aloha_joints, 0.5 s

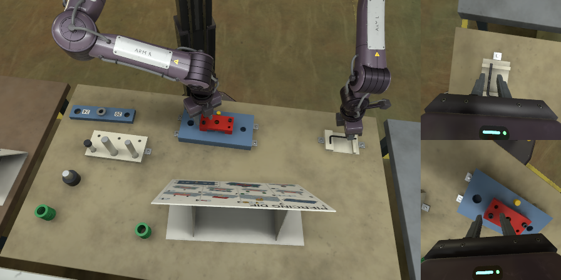R joints 63 33 -93 99 -74 -26 142, 391 -105 87, 0 0 -100, -19 98 0, 39. L joints 66 35 -96 55 -62 -25 -3, 576 365 55, 13 32 -94, 92 -38 0, 26. Torso joints 915. Base. Camera 888 -227 902, -45 13 -89, 29 96 -1
[1.159, 0.619, -1.681, 0.969, -1.074, -0.432, -0.046, 0.24, 1.091, 0.574, -1.632, 1.720, -1.297, -0.447, 2.480, 0.36, 0.915, 0.000, 0.000, 0.000]

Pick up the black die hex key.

[1.109, 0.570, -1.715, 0.852, -0.968, -0.387, -0.147, 0.24, 1.175, 0.577, -1.691, 1.764, -1.297, -0.390, 2.539, 0.36, 0.916, 0.000, 0.000, 0.000]
